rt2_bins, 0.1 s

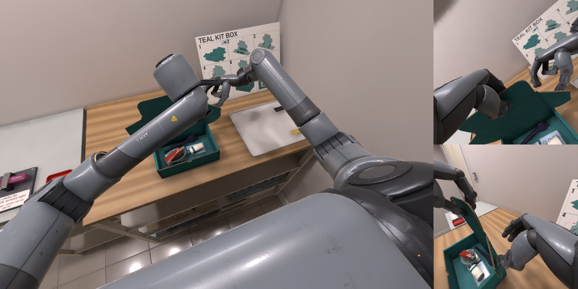R 586 -187 1027, -31 64 -70, 88 48 4, 42, tips 16 19 123, 26 77 125, 6 78 124, -13 40 67. L 561 -81 1102, 15 -1 -99, -99 2 -15, 0, tips 17 -42 121, 24 -55 124, 6 -56 123, -13 -56 121. Base. Camera 113 -26 1498, 51 -20 -84, -36 -93 0

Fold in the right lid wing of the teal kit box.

0 122 133 128 130 129 126 123 128 126 128 128 129 128 128 128 128 128 128 128 128 128 128 128 128 128 255 128 128 128 128 128 128 128 128 128 128 128 128 128 128 128
